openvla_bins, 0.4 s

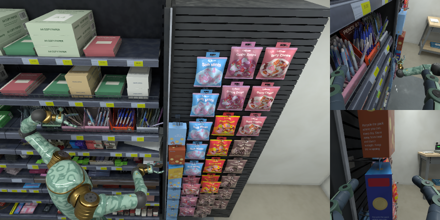R -22 379 1284, 98 -20 7, 18 59 -79, 64, tips 0 -37 97, 0 37 97. L -481 55 1040, 88 15 46, 28 62 -73, 83, tips 0 50 96, 0 -49 97. Camera 2102, 1 -79 -62

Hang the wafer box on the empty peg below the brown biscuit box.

102 125 105 127 106 139 196 128 128 128 128 128 128 128 128 128 128 128 128 255 128 128 128 128 128 128
